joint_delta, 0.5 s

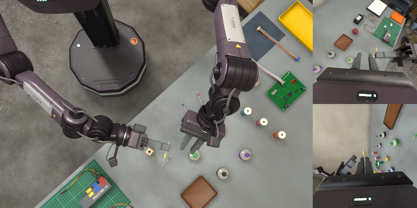R joints 60 -10 -52 54 -31 -2 -46, 625 310 207, 33 92 -19, -13 -15 -98, 4. L joints 86 67 -63 79 -74 9 -98, 630 375 247, 54 -37 -75, -42 -90 14, 22. Torso joints 719. Camera 607 281 994, -15 1 -99, 8 100 0

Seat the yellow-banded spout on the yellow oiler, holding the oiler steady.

R476496585490446509628496 L411610486450580621306545
